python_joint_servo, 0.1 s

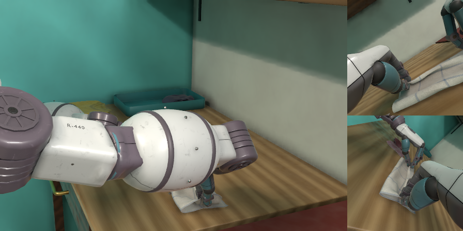R joints 47 48 -50 78 107 -60 -85, 662 -274 27, 11 18 -98, 6 98 19, 0, tips 18 50 153, 30 61 154, 7 63 156. L joints 22 11 -45 97 -43 -49 64, 666 -74 31, 57 -5 -82, -82 4 -57, 0, tips 20 -50 154, 31 -66 156, 6 -65 155. Torso joints 552. Base. Camera 288 -1158 543, 30 91 -30, 95 -31 1
right.servo_j([0.820, 0.844, -0.872, 1.362, 1.863, -1.053, -1.488])
right.gripper.move(0.000)
right.move_thumb(0.018, 0.050, 0.153)
right.move_index(0.030, 0.061, 0.154)
right.move_middle(0.007, 0.063, 0.156)
left.servo_j([0.378, 0.186, -0.791, 1.700, -0.748, -0.860, 1.109])
left.gripper.move(0.000)
left.move_thumb(0.020, -0.050, 0.154)
left.move_index(0.031, -0.066, 0.156)
left.move_middle(0.006, -0.065, 0.155)
torso.move(0.552)
base.move(0.000, 0.000, 0.000)

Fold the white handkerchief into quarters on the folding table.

right.servo_j([0.820, 0.844, -0.873, 1.362, 1.863, -1.054, -1.487])
right.move_thumb(0.026, 0.086, 0.136)
right.move_index(0.028, 0.036, 0.142)
right.move_middle(0.007, 0.048, 0.147)
left.servo_j([0.369, 0.190, -0.791, 1.712, -0.752, -0.863, 1.108])
left.gripper.move(0.001)
left.move_thumb(0.027, -0.090, 0.134)
left.move_index(0.028, -0.038, 0.142)
left.move_middle(0.007, -0.051, 0.148)
